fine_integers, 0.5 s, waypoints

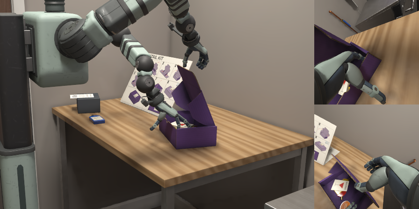R 563 -40 1064, -6 39 -92, 100 2 -6, 50, tips 13 8 104, 18 70 105, 4 71 105, -11 71 102. L 443 -74 821, -6 0 -100, -88 46 5, 81, tips 13 25 94, 17 -71 105, 3 -125 89, -14 -119 85. Base. Camera -290 -1358 1307, 45 85 -25, 88 -47 1
56265,-4018,106363,-19650,-19822,-3446,5009,1253,785,10416,1777,7029,10511,369,7078,10509,-1074,7103,10205,44263,-7423,82063,16000,-26468,-476,8060,1280,2482,9433,1725,-7082,10540,317,-12522,8877,-1418,-11926,8481,0,0,0

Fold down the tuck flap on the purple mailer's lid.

56239,-3996,106414,-19655,-19830,-3444,4998,1263,775,10418,1774,7046,10511,367,7086,10507,-1079,7172,10204,44116,-6917,77908,16017,-26540,-373,8060,1273,2480,9431,1720,-7074,10542,320,-12503,8930,-1442,-11880,8528,4,-7,1
